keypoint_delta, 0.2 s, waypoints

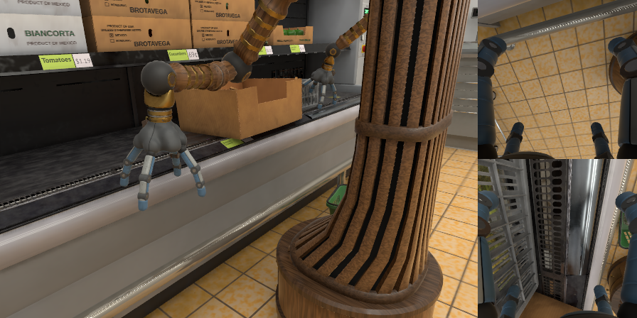R 433 307 1900, -25 94 23, 1 24 -97, 195, tips 0 -119 174, 118 0 174, 0 118 174, -119 -2 174. L -217 349 801, -8 100 0, 20 1 98, 195, tips 0 110 179, 110 0 179, 0 -110 179, -110 0 179. Camera 1052, -1 33 94, 100 3 0

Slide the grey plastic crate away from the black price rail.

R500500500499499500499500500t500498499m500500501r497499498 L500500500
